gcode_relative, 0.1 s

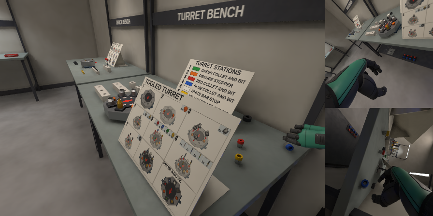R 673 -528 59, 85 -17 -50, 20 98 -1, 24, tips 15 20 124, 15 74 125, 6 43 74, -10 40 66, -21 39 60. L 455 404 203, -1 0 -100, -100 -1 1, 43, tips 15 -17 125, 24 -76 125, 6 -76 125, -10 -41 66, -22 -39 59. Base. Head -1 15. Camera 186 -2 440, 89 -2 -45, -2 -100 0

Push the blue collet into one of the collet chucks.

T1 G91 G1 X0.1 Y-0.2 Z-4.8 A0.0 B0.0 C-0.7 S24.5
